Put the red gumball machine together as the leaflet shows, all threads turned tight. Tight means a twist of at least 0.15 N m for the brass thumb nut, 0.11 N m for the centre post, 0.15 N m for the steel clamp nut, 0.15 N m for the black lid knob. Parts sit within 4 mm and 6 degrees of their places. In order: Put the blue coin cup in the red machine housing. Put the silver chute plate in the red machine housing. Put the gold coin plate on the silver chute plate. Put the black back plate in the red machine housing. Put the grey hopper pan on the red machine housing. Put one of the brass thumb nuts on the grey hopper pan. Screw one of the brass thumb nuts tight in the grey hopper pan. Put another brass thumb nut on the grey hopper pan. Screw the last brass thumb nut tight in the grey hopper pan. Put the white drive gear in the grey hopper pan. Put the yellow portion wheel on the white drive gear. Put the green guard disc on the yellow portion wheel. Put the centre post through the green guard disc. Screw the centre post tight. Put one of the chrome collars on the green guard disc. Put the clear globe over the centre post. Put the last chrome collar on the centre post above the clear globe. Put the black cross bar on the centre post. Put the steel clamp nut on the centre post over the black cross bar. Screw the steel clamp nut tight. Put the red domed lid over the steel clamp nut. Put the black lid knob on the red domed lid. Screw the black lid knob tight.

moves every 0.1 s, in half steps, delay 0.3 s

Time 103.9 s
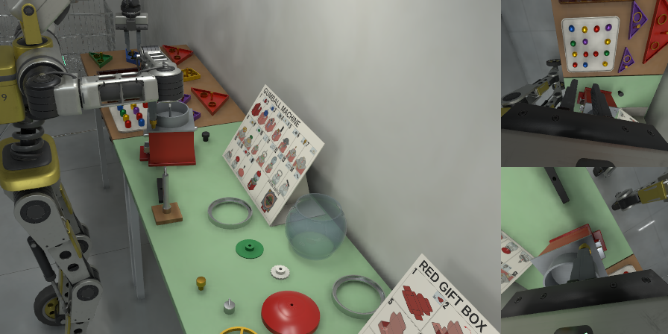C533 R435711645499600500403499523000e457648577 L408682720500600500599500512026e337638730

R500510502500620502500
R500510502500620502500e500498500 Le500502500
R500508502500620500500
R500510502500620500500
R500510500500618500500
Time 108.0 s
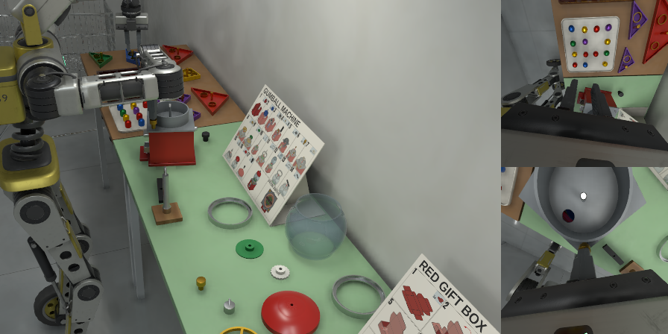C533 R435711646500600499599500486000e457647578 L408682720500600500599500512026e338639730

R500500500500382500500
R500500500500382500500
R500500500500384500500
R500500500500384500500
R500500500500382500500
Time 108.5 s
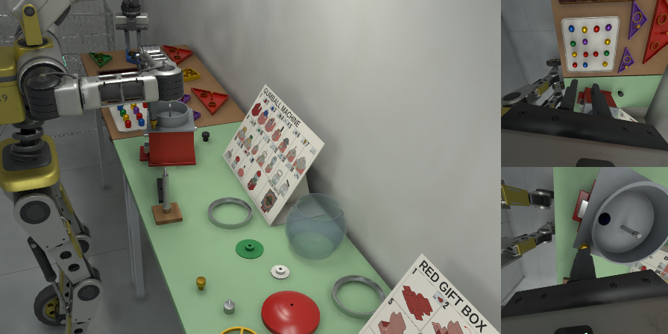C533 R435711645500600500557500582000e457648577 L408682720500600500599500512026e338639730

R500500500500382502500
R500500500500384502500
R500500500500384500500e500496500
R500500500500384500500
R500500500500384500500
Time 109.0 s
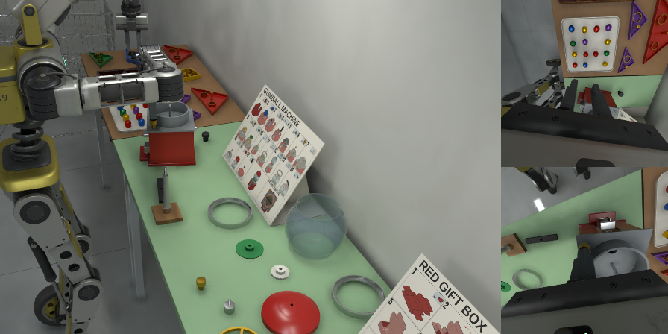C533 R435711646499600500452500588000e457649577 L408682720500600500599500512026e338639730

R500504500500382502500
R500504500500390502500
R500506500500432500500
R500508500500484500500
R500506500500546500500
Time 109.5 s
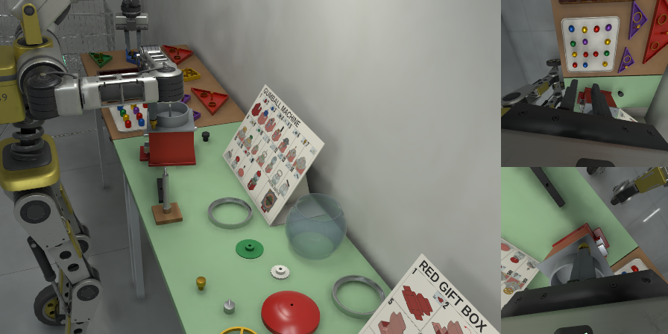C533 R435711645499600500400499499000e457649577 L408682720500600500599500512026e337638730

R500506500500594500500
R500506500500614500500
R500506500500620500500
R500506500500620500500
R500506500498620500500e500496502
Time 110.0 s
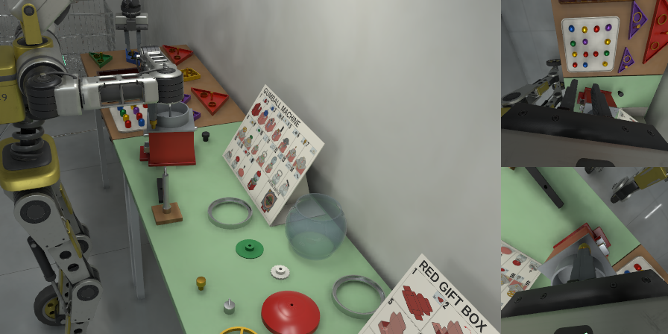C533 R435712646499600500410499543000e457650577 L408682720500600500599500512026e337638730

R500506500498620500500
R500506500500620500500
R500506500500620500500
R500506500500620500500
R500506500500618500500
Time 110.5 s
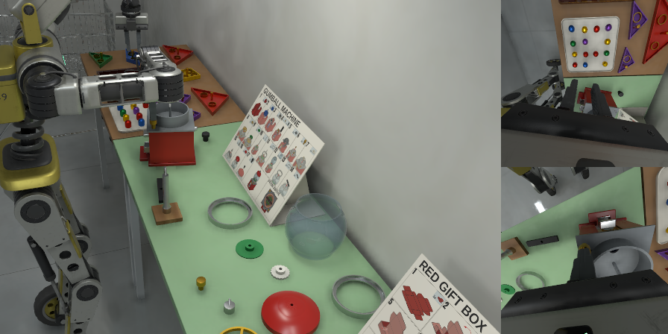C533 R435712645500600500499500600000e457649577 L408682720500600500599500512026e337638730

R500506500500618500500
R500506500498620500500
R500506500498620500500e499496504 Le500502500
R500506500500620498500
R500506500500620498500
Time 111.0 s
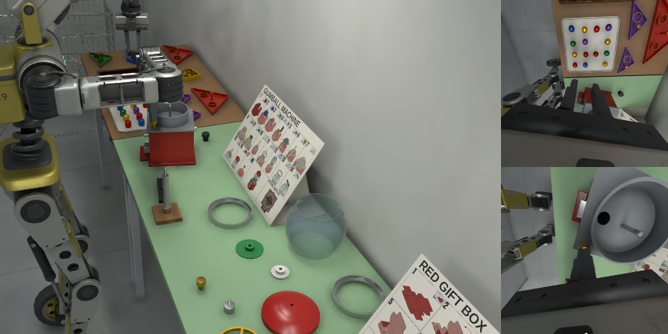C533 R435712645500600499589501546000e457649577 L408682720500600500599500512026e337638730

R500506500500620500500
R500506500500620500500
R500506502498620500500
R500506502498618500500
R500506500500618500500
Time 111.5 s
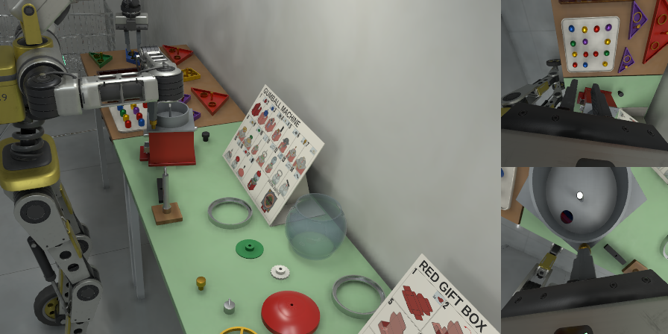C533 R435712645500600500581500441000e457649577 L408682720500600500599500512026e337638730

R500506500500620498500
R500506500498620500500e498494502
R500506500498620500500
R500506500498620500500
R500506500500612500500
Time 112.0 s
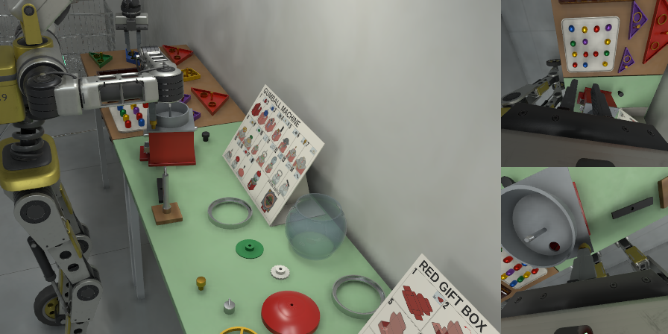C533 R435712645499600500484499401000e457648577 L408682720500600500599500512026e338639730

R502506500500570500500
R502506500498526500500
hold
hold
R500500500
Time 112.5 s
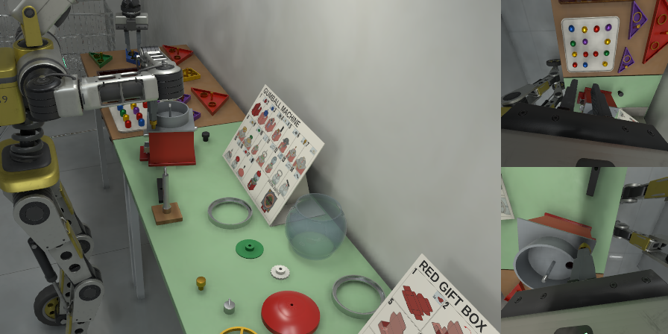C533 R435712646499600500421499439000e457647577 L408682720500600500599500512026e338639730

R500494500500494500500
R500494500500452500500
R500496500502408500500
R500500500502388502500
R500500500500384502500
R500500500500384500500
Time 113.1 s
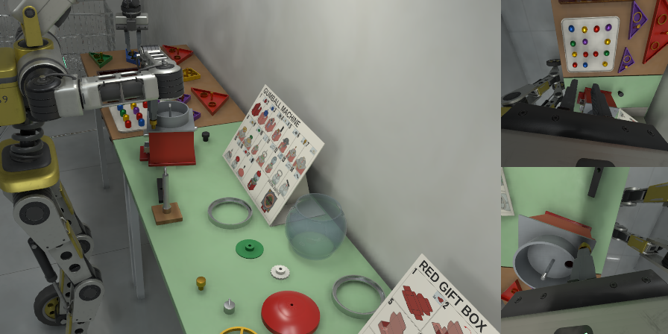C533 R435711645499600499438499421000e457647577 L408682720500600500599500512026e338639730

R500500500502382500500
R500500500502382502500
R500500500500384502500
R500500500500384500500
R500500500502382500500
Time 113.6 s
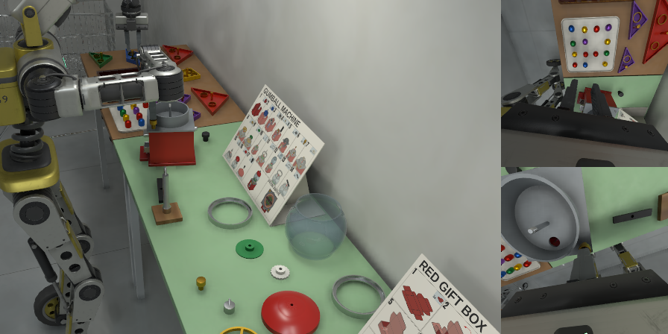C533 R435711645499600500542500409000e457649577 L408682720500600500599500512026e338639730

R500502500502382502500
R500502500500384502500
R500500500500384500500e500494500
R500498500502384500500
R500500500502382500500
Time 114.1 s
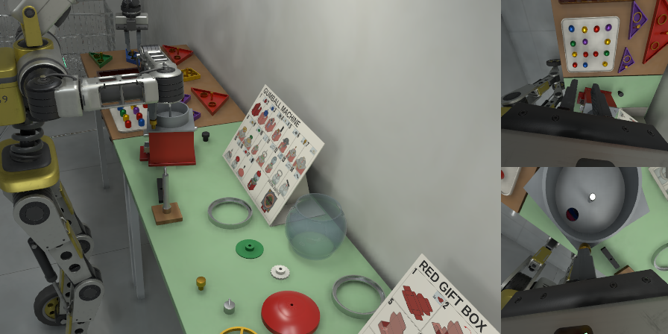C533 R435711645499600499600501497000e457650577 L408682720500600500599500512026e338639730

R500502500500382502500
R500500500500384502500
R500500500502384500500
R500500500502382500500
R500500500500382502500
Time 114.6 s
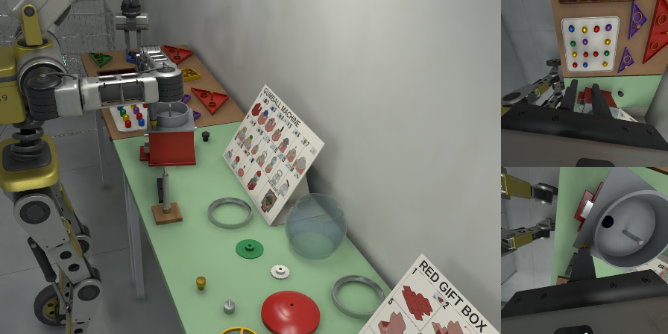C533 R435711645499600499548501588000e457649577 L408682720500600500599500512026e338639730

R500500500500384502500
R500500500502384500500
R500500500502384500500
R500500500500384500500
R500502500500382500500
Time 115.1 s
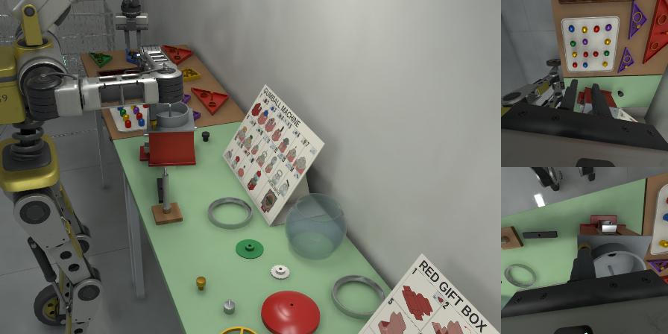C533 R435711645499600500443500582000e457650577 L408682720500600500599500512026e338639730

R500504500500390502500
R500506500500432502500
R500508500500484500500
R500506500500546498500
R500506500500594498500
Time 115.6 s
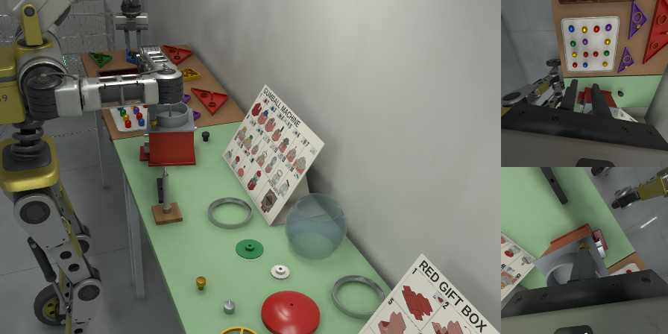C533 R435712645499600499400499493000e457651577 L408682720500600500599500512026e338639730

R500506500498614500500
R500506500498620500500
R500506500498620500500e500494502
R500506500500620500500
R500506500500620500500
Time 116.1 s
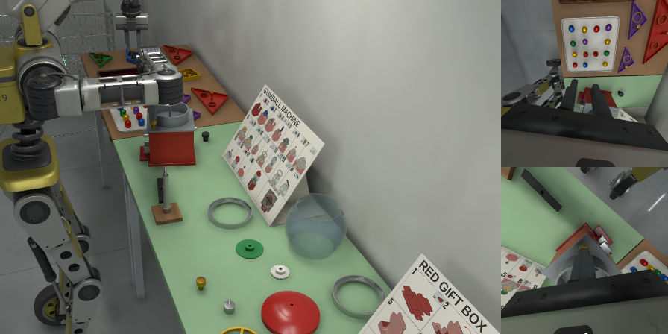C533 R435712645499600500415500553000e457651577 L408682720500600500599500512026e338639730

R500506500498618500500
R500506500498618500500
R500506498498620500500
R500506498498620500500
R500506498498620500500
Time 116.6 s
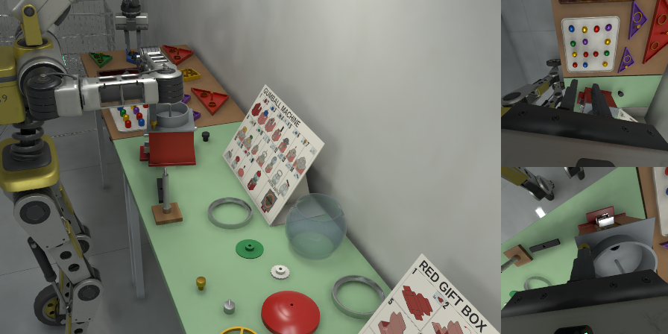C533 R435712646499600500510500600000e457650577 L408682720500600500599500512026e338639730

R498506498498620500500
R498506498498618500500
R498506498498618500500
R498506498498620500500
R498506498498620500500
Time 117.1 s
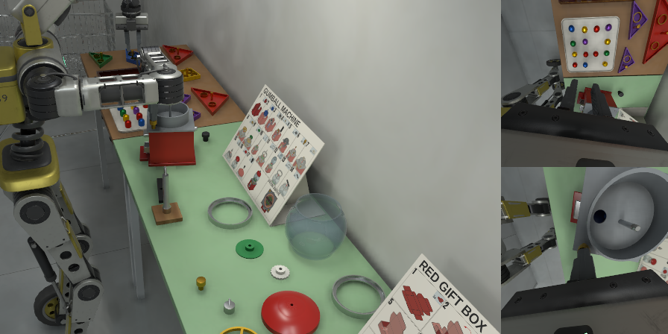C533 R436712646499600500594501535000e457650577 L408682720500600500599500512026e338639730

R498506498498618500500
R498506498498618500500
R498506498498620500500
R498506498498620500500
R498506498498620500500
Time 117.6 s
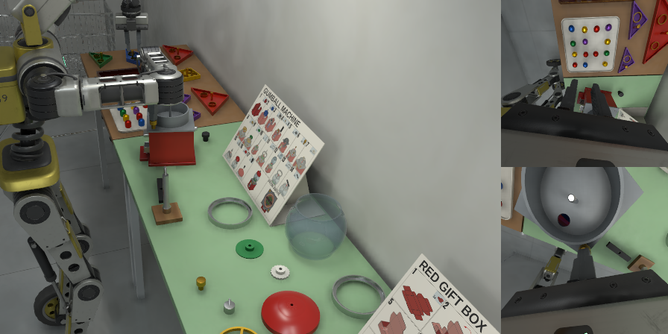C533 R435712646499600500574500433000e457651577 L408682720500600500599500512026e338639730

R500506498498620500500
R500506498498618500500e500494502
R498506498498618500500
R498506498498612500500
R498506498498570500500
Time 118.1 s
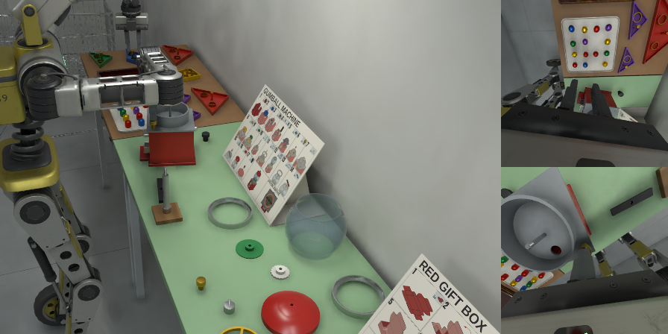C533 R435712646499600500472500404000e457650577 L408682720500600500599500512026e338639730

R498506498498526502500
hold
hold
hold
R498500498500500500500
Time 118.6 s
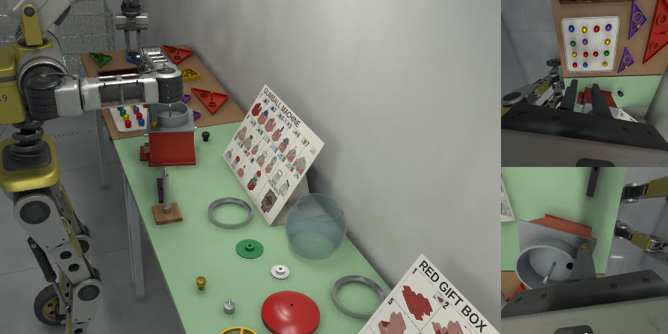C533 R436712646499600500421499439000e457650577 L408682720500600500599500512026e338639730

R498494498500492500500
R500494500500452500500
R500496500500408500500
R500500500500388500500
R500500500500384500500
R500500500500384500500
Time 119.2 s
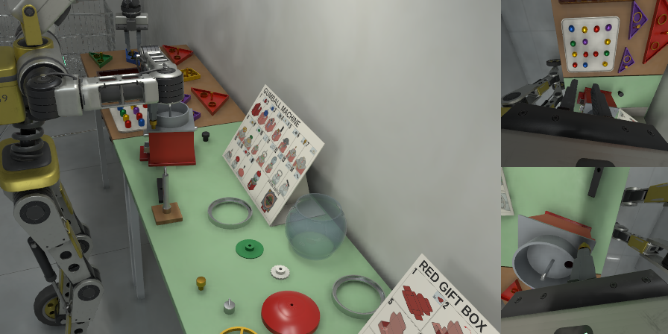C533 R435711645499600500438499421000e457650577 L408682720500600500599500512026e338639730

R500500500500384502500
R500500500500382502500
R500500502502382500500
R500500502502384500500
R500500500500384500500
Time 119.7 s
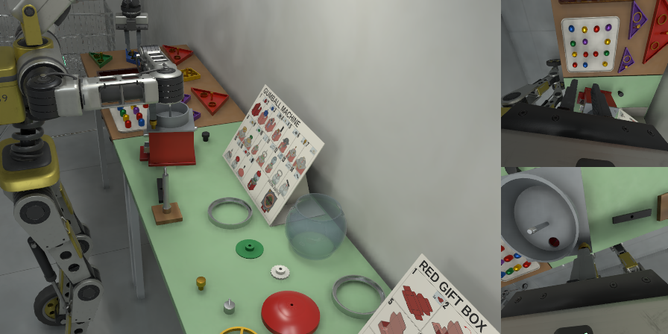C533 R435711645499600499542499409000e457650577 L408682720500600500599500512026e338639730

R500500500500382500500
R500500500500382502500
R500500500500384502500
R500500500502384500500
R500500500502382500500
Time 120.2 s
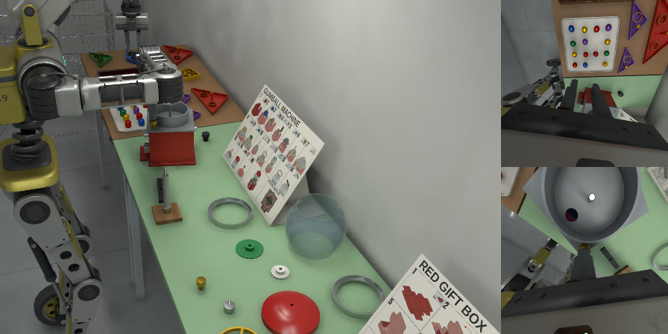C533 R435711646500600499600500497000e457650577 L408682720500600500599500512026e338639730

R500500500500382500500
R500500500500384500500
R500500500500384502500
R500500500500384502500
R500502500500384500500
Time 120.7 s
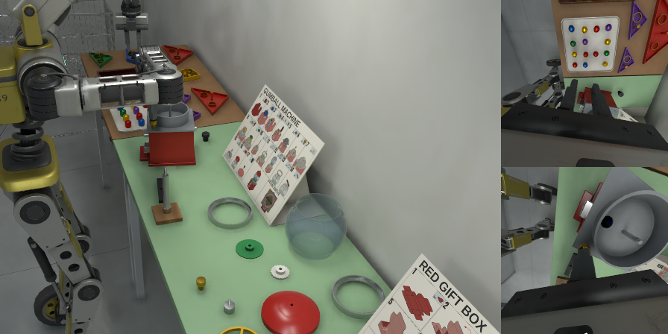C533 R435711646500600500548500588000e457650577 L408682720500600500599500512026e338639730

R500502500502382500500
R500500500500382500500
R500498500500384500500
R500500500500384500500
R500502500500382500500
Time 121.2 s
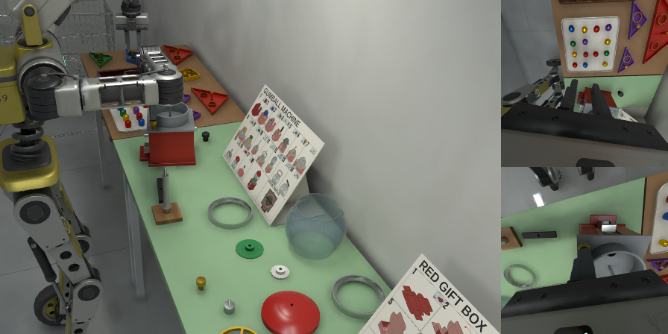C533 R435711646499600500443499582000e457651577 L408682720500600500599500512026e338639730

R500504500500390500500
R500508500500432500500
R500508500500484500500
R500506500500546500500
R500506500500594500500
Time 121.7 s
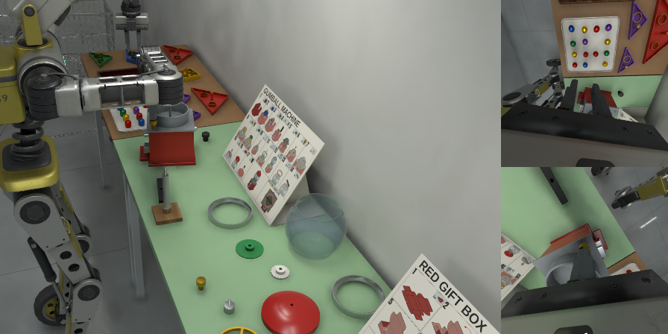C533 R435712646499600499400499493000e457651577 L408682720500600500599500512026e338639730

R500506500500614500500e500500500
R500506500500620500500
R500506500500620500500
R500506500500620502500
R500506500500620502500
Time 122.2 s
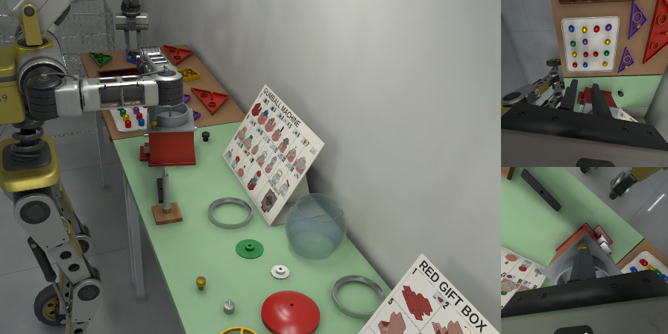C533 R435712646500600500415500553000e457651577 L408682720500600500599500512026e338639730

R500506500498620500500
R500506500498618500500
R500506500500618500500e500500500
R500506500500620500500
R500506500500620500500
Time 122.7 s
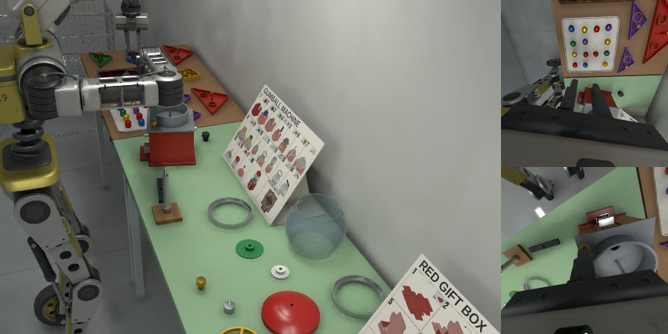C533 R435712645500600500510500599000e457652577 L408682720500600500599500512026e337639730

R500506500500620500500
R500506500500620500500
R500506500500620500500
R500506500500620500500
R500506500500620500500e499498504
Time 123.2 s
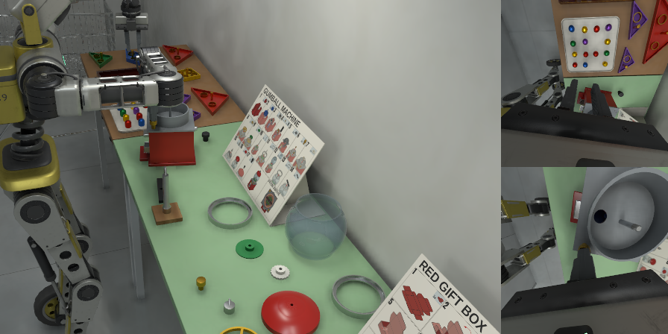C533 R435712645500600500593500536000e457652577 L408682720500600500599500512026e337638730

R500506500498618500500
R500506500498618500500
R500506502500620500500
R500506502500620500500
R500506502500620500500
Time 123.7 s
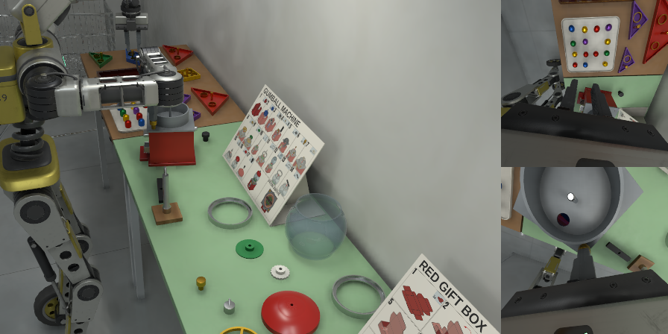C533 R435712645500600499574500433000e457652577 L408682720500600500599500512026e337639730

R500506500498620500500
R500506498498620500500
R500506498498620500500
R498506498498612500500
R498506498498570500500
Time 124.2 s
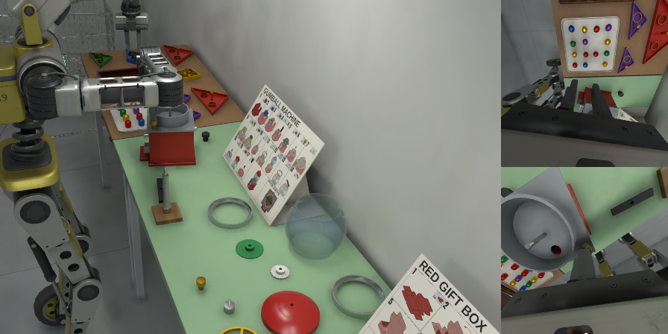C533 R435712646499600500473500404000e457653577 L408682720500600500599500512026e338639730

R498506498500526502500
hold
hold
R498500498
R498494498498492500500
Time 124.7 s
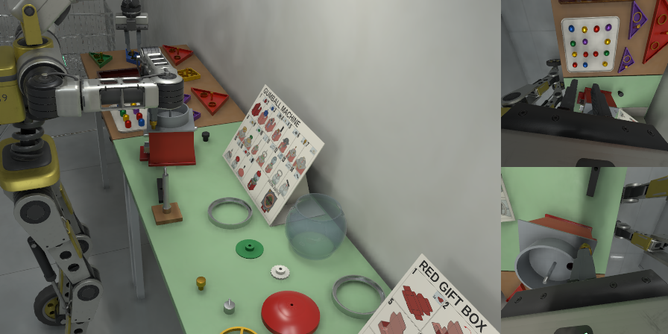C533 R436712646499600500420500439000e457653577 L408682720500600500599500512026e338639730

R498494500500452500500
R500496500500408500500
R500500500500388500500
R500500500500384500500
R500500500500384500500
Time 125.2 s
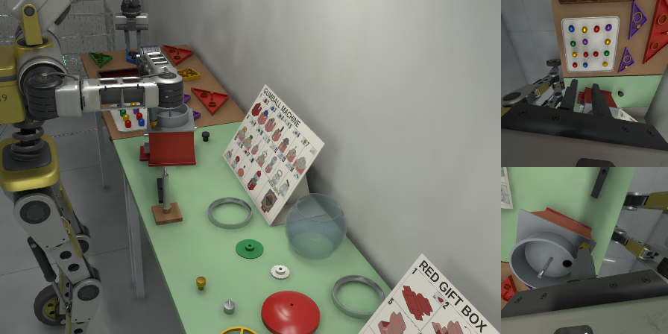C533 R435711645499600499447499415000e457653577 L408682720500600500599500512026e337639730

R500500500500382500500
R500500500502382500500
R500500500502384500500
R500500500500384500500
R500500500500382500500
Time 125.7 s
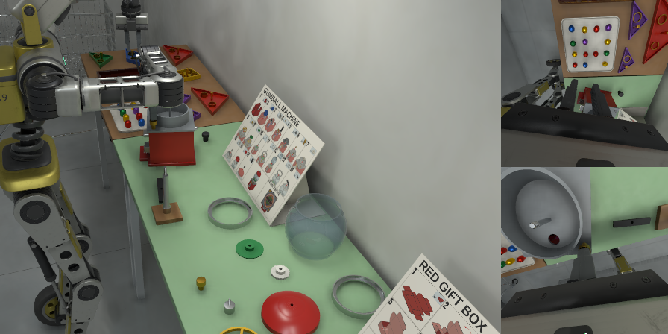C533 R435711645500600500552500415000e457652577 L408682720500600500599500512026e337639730

R500500500500382500500
R500500500500384500500
R500500500500384500500
R500500500500384500500
R500500500502382500500
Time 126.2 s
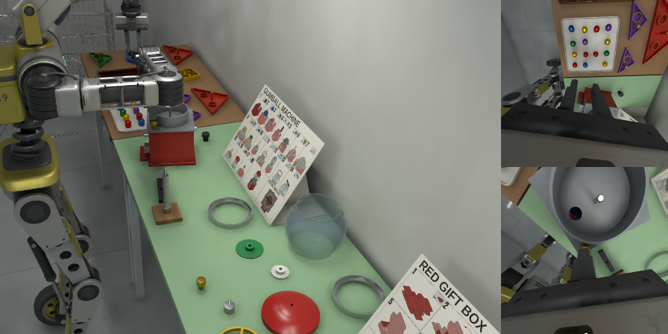C533 R435711645500600500600500508000e457652577 L408682720500600500599500512026e337639730

R500500500502382500500
R500500500500384500500
R500500500500384500500
R500500500500382500500
R500500500500382500500
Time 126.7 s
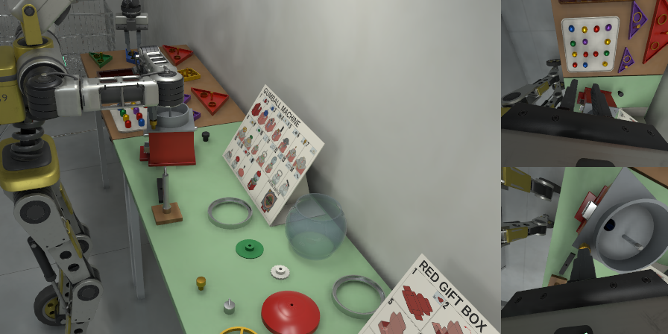C533 R435711645500600501538499593000e458651576 L408682720500600500599500512026e337639730

R500500500500384500500
R500500500500384500500
R500500500500384500500
R500502500502384500500
R500502500502382500500
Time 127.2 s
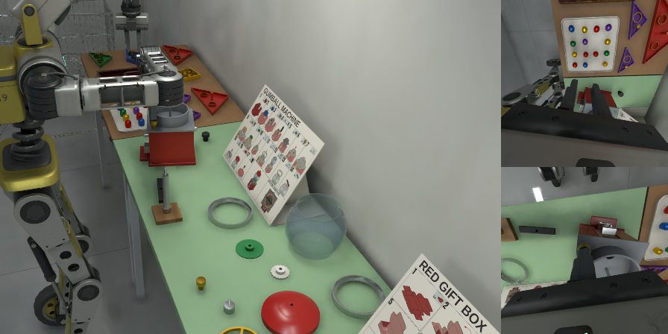C533 R435711645499600500434499575000e458651577 L408682720500600500599500512026e337639730

R500504500500390500500
R500506500500432500500
R500508500500484500500
R500506500500542500500
R500506500500586500500
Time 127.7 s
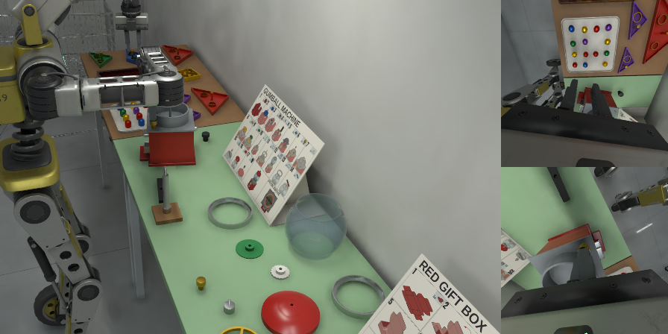C533 R435712646498600500401498490000e458652577 L408682720500600500599500512026e337639730

R500506500498606500500
R500506500498610500500
R500506500500610500500
R500506500500610502500e500498500
R500506500500610502500
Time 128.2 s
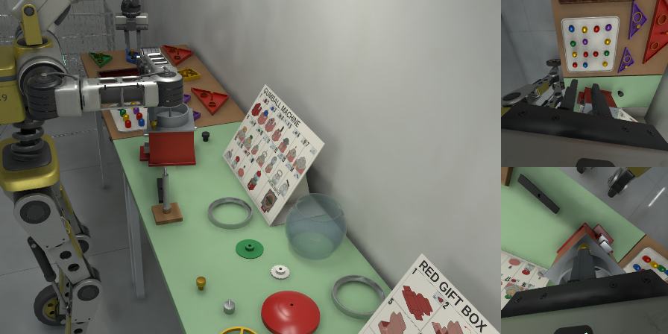C533 R435712646499600500418499558000e457652577 L408682720500600500599500512026e337639730

R500506500500610500500
R500506498498610500500
R500506500500610502500
R498506500500610502500
R498506500500610502500
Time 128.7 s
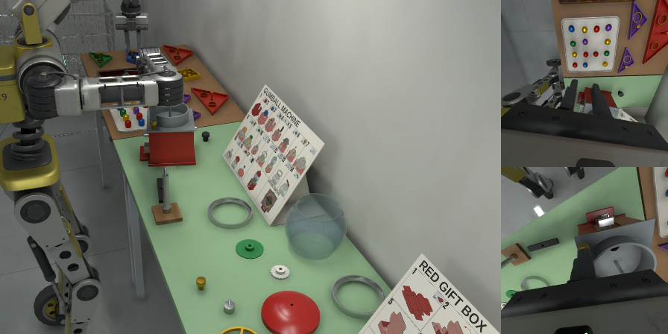C533 R435712646500600501506499600000e458652577 L408682720500600500599500512026e337638730

R498506500500610500500
R498506500500610500500
R498506500500608502500
R498506500500602502500
R496500501500564500500
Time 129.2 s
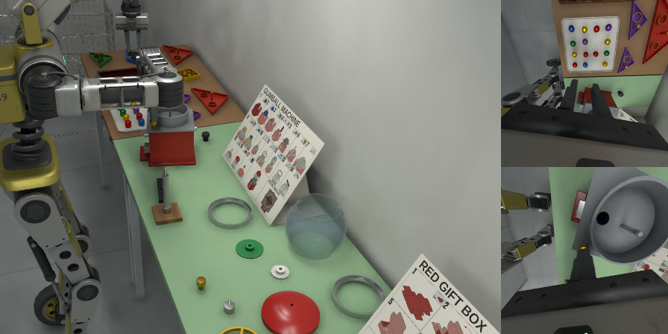C533 R436712645501600501588499547000e458653577 L408682720500600500599500512026e337638730

R496496501500524500500
hold
hold
hold
hold
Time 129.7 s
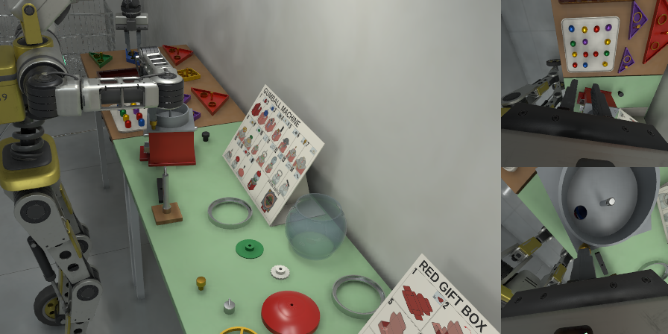C533 R435712645500600500600500500000e457653577 L408682720500600500599500512026e337638730

R500500500500500500532
hold
hold
hold
hold
R500508500
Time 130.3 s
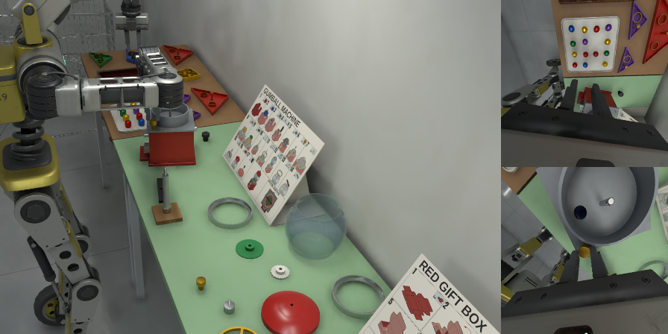C533 R435712645500600500600500500032e457653577 L408682720500600500599500512026e337638730

R500518500
R500520500
R500516500
R500512500
R500508500
R500504500
